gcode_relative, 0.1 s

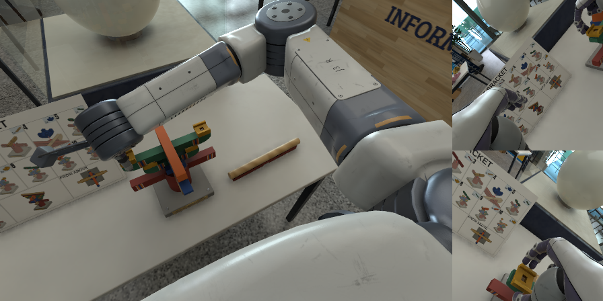R 490 39 987, 1 4 -100, 100 1 1, 46, tips 15 16 124, 23 77 126, 7 77 125, -10 40 63, -21 39 58. L 430 350 1044, 0 0 -100, -94 34 0, 96, tips 15 12 123, 21 -106 124, 4 -106 125, -13 -107 122, -28 -104 102. Base. Camera 114 -34 1433, 51 -27 -82, -47 -88 0

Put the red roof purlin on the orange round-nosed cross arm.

T1 G91 G1 X-1.1 Y-5.1 Z10.8 A0.0 B0.0 C0.0 S39.4
T1 M100 (thumb) 0.0 4.5 -0.5
T1 M100 (index) 0.0 -2.1 -0.5
T1 M100 (middle) 0.0 -1.5 -0.5
